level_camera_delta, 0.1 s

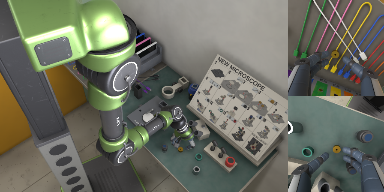R 178 1219 670, 0 100 0, -89 0 45, 34, tips 0 -26 145, 12 25 147, -12 25 147. L -324 1221 1331, 0 100 0, -90 0 44, 33, tips 0 26 146, 12 -24 146, -12 -25 147. Base. Camera 1991, 0 78 63, 100 0 0

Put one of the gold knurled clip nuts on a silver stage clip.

R500506499500500500501t500500500i500501500m500500500 L500500500t500500500i500500500m500500500 B500500500
